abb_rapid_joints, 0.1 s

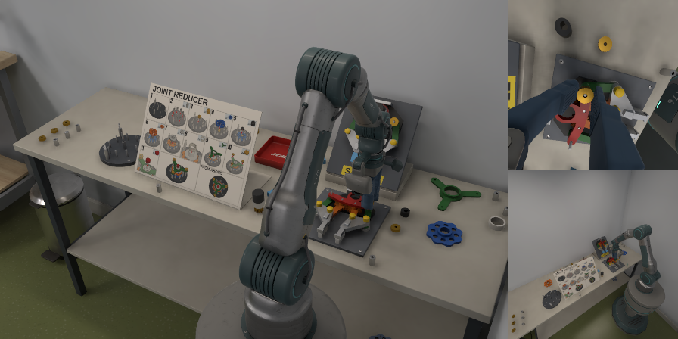R joints -9 26 113 -5 46 -89, 497 56 913, -8 -8 -99, -98 -19 9, 25. Torso joints 143. Base. Camera -572 -524 1911, 59 56 -59, 66 -75 -5
MoveAbsJ [-8.7,25.8,113.1,-5.0,46.0,-88.5], vmax, fine, tool0;
g_MoveTo 25.4;
Set_torso [143.4];
Set_base [0.0,0.0,0.0];

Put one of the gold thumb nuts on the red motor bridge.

MoveAbsJ [-8.5,26.1,112.7,-4.3,46.6,-83.3], vmax, fine, tool0;
g_MoveTo 0.0;
